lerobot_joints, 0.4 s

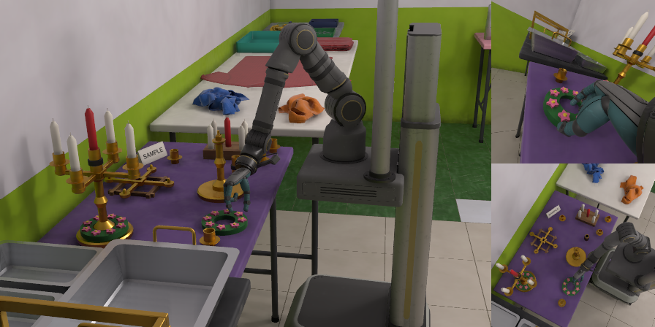R joints -28 28 12 131 133 36 -137, 302 360 753, -19 43 -89, 60 77 24, 25, tips 12 13 104, 13 65 105, 5 37 63. Torso joints 427. Camera -139 1783 1460, 26 -89 -36, -96 -27 -4
{"j1.pos": -28.5, "j2.pos": 27.7, "j3.pos": 12.3, "j4.pos": 131.3, "j5.pos": 133.1, "j6.pos": 35.9, "j7.pos": -137.5, "grip.pos": 31, "thumb_x.pos": 12.5, "thumb_y.pos": 13.3, "thumb_z.pos": 104.3, "index_x.pos": 12.7, "index_y.pos": 64.8, "index_z.pos": 105.1, "middle_x.pos": 5.3, "middle_y.pos": 36.8, "middle_z.pos": 62.6, "t1.pos": 427.0}

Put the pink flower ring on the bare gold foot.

{"j1.pos": -29.1, "j2.pos": 30.2, "j3.pos": 11.6, "j4.pos": 130.7, "j5.pos": 134.7, "j6.pos": 37.2, "j7.pos": -139.7, "grip.pos": 31, "thumb_x.pos": 12.4, "thumb_y.pos": 13.0, "thumb_z.pos": 104.5, "index_x.pos": 12.8, "index_y.pos": 65.3, "index_z.pos": 105.1, "middle_x.pos": 5.3, "middle_y.pos": 36.7, "middle_z.pos": 62.1, "t1.pos": 427.0}
